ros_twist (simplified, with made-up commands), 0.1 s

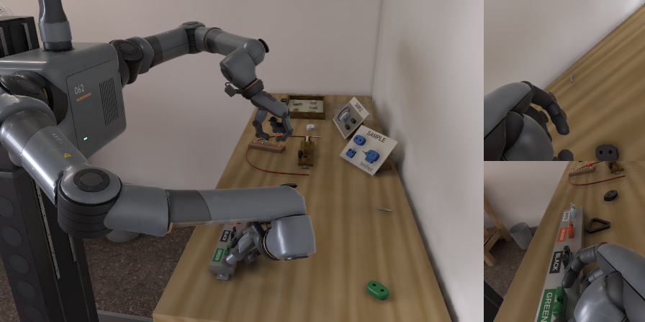R 474 -137 24, -77 -3 -64, 9 98 -16, 21, tips 17 21 107, 26 72 109, 6 44 74, -13 40 66. L 520 198 169, 0 0 -100, -100 0 0, 8, tips 17 -28 108, 25 -61 109, 6 -44 75, -13 -40 66. Base. Camera 683 -889 592, -21 89 -40, 98 22 -2

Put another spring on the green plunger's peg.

right_twist: {linear: {x: 0.001, y: 0.000, z: 0.009}, angular: {x: 0.00, y: 0.00, z: 0.00}}
right_gripper: {position: 0.021}
right_thumb: {thumb_x: -0.001, thumb_y: -0.010, thumb_z: 0.000}
right_index: {index_x: 0.000, index_y: 0.010, index_z: 0.000}
right_middle: {middle_x: 0.000, middle_y: 0.000, middle_z: 0.000}
right_ring: {ring_x: 0.000, ring_y: 0.000, ring_z: 0.000}
left_twist: {linear: {x: -0.003, y: 0.017, z: -0.005}, angular: {x: 0.00, y: 0.00, z: 0.00}}
left_gripper: {position: 0.004}
left_thumb: {thumb_x: 0.005, thumb_y: -0.028, thumb_z: -0.014}
left_index: {index_x: -0.006, index_y: 0.042, index_z: -0.021}
left_middle: {middle_x: 0.000, middle_y: 0.000, middle_z: 0.000}
left_ring: {ring_x: 0.000, ring_y: 0.000, ring_z: 0.000}
cmd_vel: {linear: {x: 0.000, y: 0.000}, angular: {z: 0.00}}
